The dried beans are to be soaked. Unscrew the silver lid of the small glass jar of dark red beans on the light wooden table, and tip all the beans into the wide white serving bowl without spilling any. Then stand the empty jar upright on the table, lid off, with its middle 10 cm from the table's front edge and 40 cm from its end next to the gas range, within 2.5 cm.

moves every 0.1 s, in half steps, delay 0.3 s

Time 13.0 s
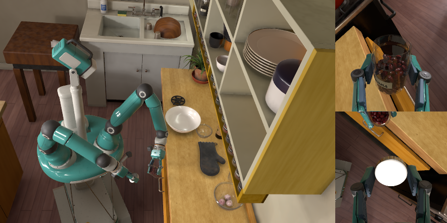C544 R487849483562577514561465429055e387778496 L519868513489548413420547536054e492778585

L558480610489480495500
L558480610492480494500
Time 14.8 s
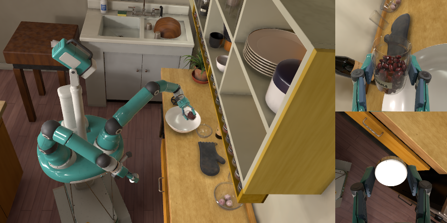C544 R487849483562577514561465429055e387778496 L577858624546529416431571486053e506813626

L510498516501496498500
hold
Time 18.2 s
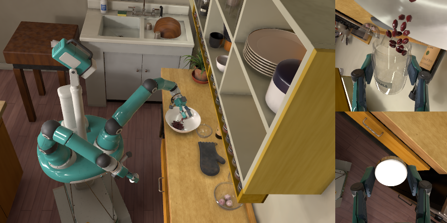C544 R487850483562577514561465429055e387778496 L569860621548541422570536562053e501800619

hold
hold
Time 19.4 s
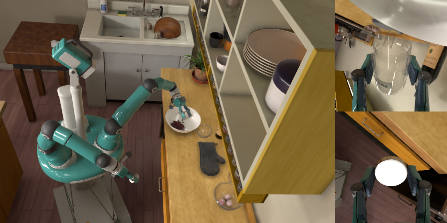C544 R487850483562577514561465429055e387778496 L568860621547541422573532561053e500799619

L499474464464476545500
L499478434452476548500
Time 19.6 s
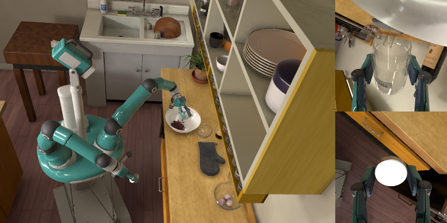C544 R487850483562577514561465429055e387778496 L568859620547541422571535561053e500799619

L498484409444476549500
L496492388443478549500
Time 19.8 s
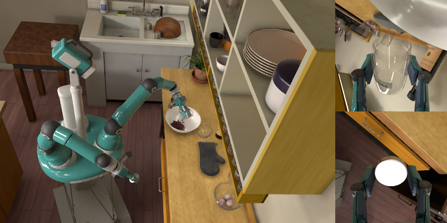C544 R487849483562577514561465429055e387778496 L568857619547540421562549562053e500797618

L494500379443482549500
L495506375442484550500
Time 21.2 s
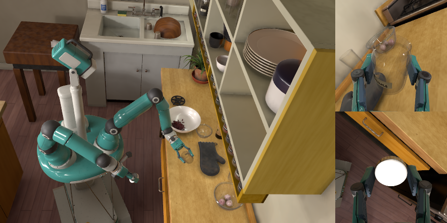C544 R487850483562577514561465429055e387778497 L566867531555509417424547455053e511794588

L500550462492498523500
L501542483498498510500
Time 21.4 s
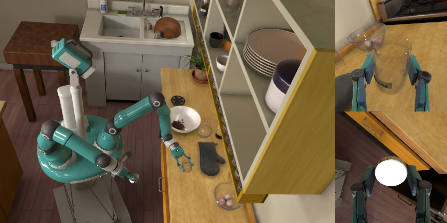C544 R487850483562577514561465429055e387778497 L566872519554514417416522450053e514796581

L500532496
L499518502500500500500
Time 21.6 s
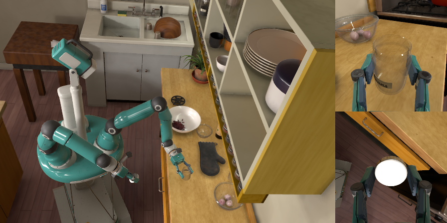C544 R487850483562577514561465429055e387778497 L565878511552517416415505448053e517800577

L499508502
hold
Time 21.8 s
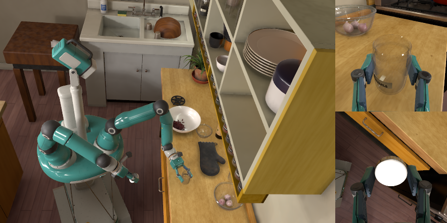C544 R487850483562577514561465429055e387778496 L565883509552518416415500447053e520804575

hold
hold
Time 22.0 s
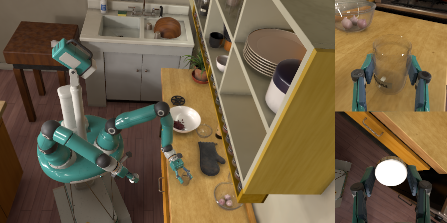C544 R487850483562577514561465429055e387778496 L565885509552518416415500447053e521806574

L500498500
hold
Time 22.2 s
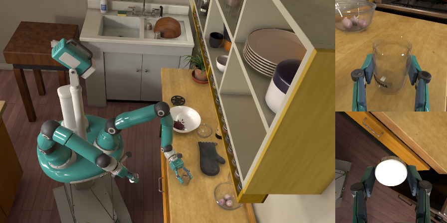C544 R487850483562577514561465429055e387778496 L565885509552518416415500447053e521806574

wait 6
L500498500500500500514
hold
hold
hold
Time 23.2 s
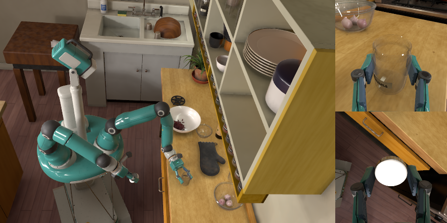C544 R487850483562577514561465429055e387778496 L565885509552519416415500447053e521806574

L499496502
hold
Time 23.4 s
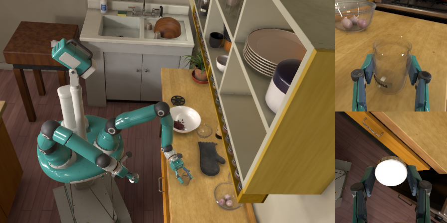C544 R487850483562577514561465429055e387778496 L565886509552519416415500447061e521806574

R499498502502500501500 L498496504500500500516
R500500504507500503500 L494490508
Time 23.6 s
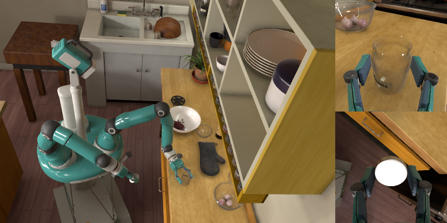C544 R487850483562577514561465429055e387778496 L565886509552519416415500447068e521806574

R501502507516498507500 L491478516
R500506513532498512500 L483458527498502499500
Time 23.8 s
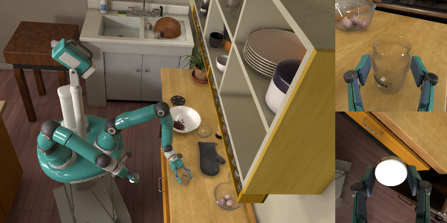C544 R487850483561578515561465429055e387778496 L565885509552519416415500447073e521806575

R502510521545498516500 L473446536499504497500
R502512525556498517500 L462440535499512493500
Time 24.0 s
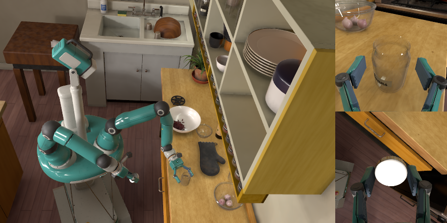C544 R487850484560578518562469427055e388779496 L565884510552519416415500447084e521805575

R504514526563498516500 L452442529500522487494
R505514527568500511500 L441454515499536478500
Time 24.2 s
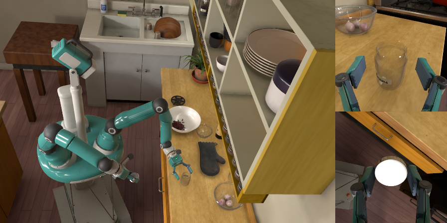C544 R487851485555578529563483424055e390781494 L562879514551518416414500448084e518801577

R505512527567502507500 L430464503498548471500
R506512525567502502500 L425472496498556466500
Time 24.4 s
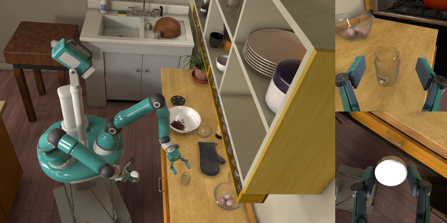C544 R487853488550573547564505424055e395785490 L558873517547516413412504453084e514796581

R506512525565506497500 L420476492499560464500
R505510522564510494500 L418478491499560464500
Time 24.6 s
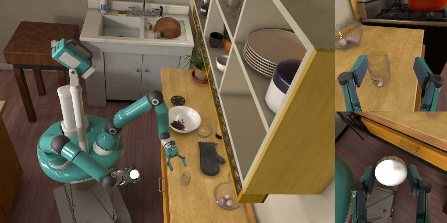C544 R488855492547557568563532429055e401794483 L549867518531511405405515471078e510793585

R505510522561512491500 L419476494499560464500
R505510522559516487500 L421478495498562466500
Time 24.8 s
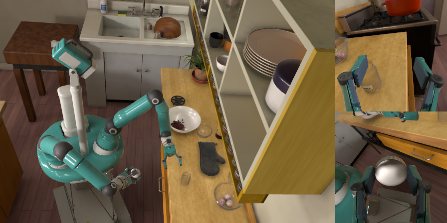C544 R489856494549538579562548438055e404801478 L540865517510508401404528492078e510793586

R506510520557518486500 L419478494500562467500
R508508517550520486500 L419478494502560468500
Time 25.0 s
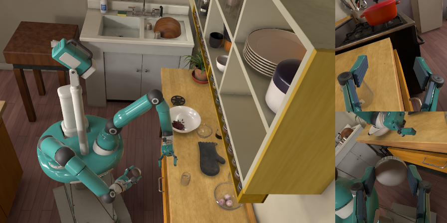C544 R489857496552522583561558446055e405803476 L533863517495508400408537508078e510792586

R505506513540520485500 L423480496503558469500
R502504510526514490500 L431482497504552471500
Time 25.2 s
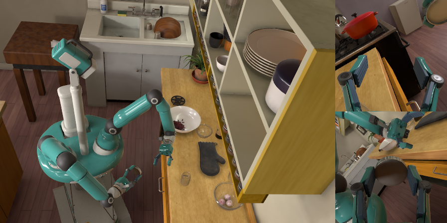C544 R490859499558501582561566456055e407809474 L524861516473510404417549528078e509791584

R502502505516508494500 L442484498504544477500
L459486499502532486500
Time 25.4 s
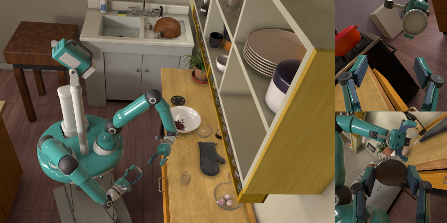C544 R491860500563483575562570464055e409814472 L516859515454516413432558546078e507789582

L476492500501518492500
R499496502500500500500 L491496500500508496500
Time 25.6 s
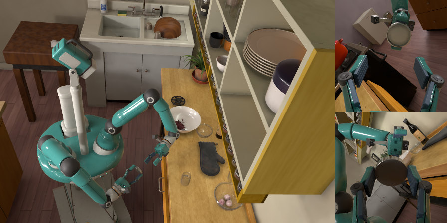C544 R491861501566475571562571467055e411817472 L508857515441523423449563558078e505787580

L497496501
R499498502 L500496500500500500500
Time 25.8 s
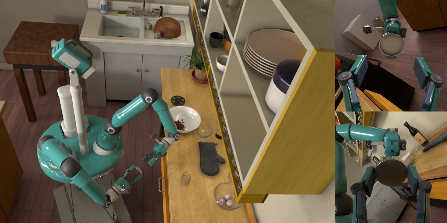C544 R491861501566473570563571468055e411818471 L504856515434526430458565564078e503785579

hold
hold
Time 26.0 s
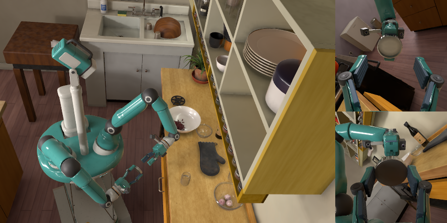C544 R491861501567473569563571468055e411818472 L504856515433527431460565565078e503785578

L498498499
L494500495
L486504487
